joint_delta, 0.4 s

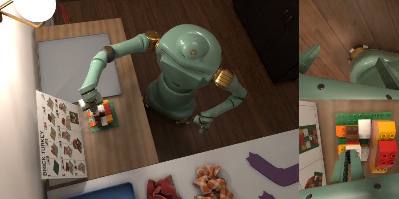R joints 128 31 -88 52 -136 135 94, 694 -297 931, 0 0 -100, -85 53 0, 8. L joints -13 38 -12 129 53 -101 62, 286 292 494, 1 0 -100, -1 -100 0, 110. Torso joints 106. Base. Camera 1026 95 2122, -41 -12 -90, -49 87 11

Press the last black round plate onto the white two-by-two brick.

R505497496494501505494492 L500500500501500500500500 B500500500
